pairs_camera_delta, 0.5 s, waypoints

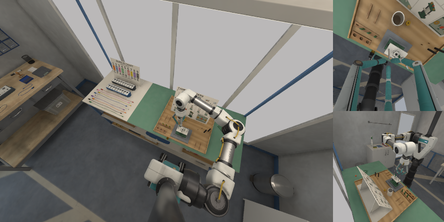R 112 111 967, 3 63 77, 91 29 -28, 17, tips 0 -15 200, 13 7 199, -13 7 200. Base. Camera 1135, 0 -48 -88

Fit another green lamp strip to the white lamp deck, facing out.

position x=-69 y=+12 z=+102 rotation rx=-2.5 ry=-19.5 rz=-41.0 thumb thumb_x=+0 thumb_y=+0 thumb_z=-1 index index_x=+0 index_y=+0 index_z=+0 middle middle_x=+0 middle_y=+0 middle_z=-1 | base forward=+0 left=+0 turn_left=+0.0
